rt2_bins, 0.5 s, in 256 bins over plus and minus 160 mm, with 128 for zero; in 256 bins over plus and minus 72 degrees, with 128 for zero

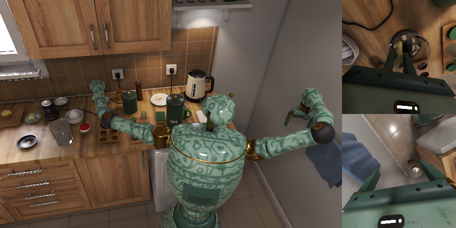R 320 -497 256, 0 0 -100, 0 100 0, 110. L 379 709 102, 2 0 -100, -24 -97 0, 23. Base. Camera -789 59 1215, 74 11 -67, 17 -98 2

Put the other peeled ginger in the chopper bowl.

0 128 128 128 128 128 128 0 128 128 128 128 128 128 167 128 128 128
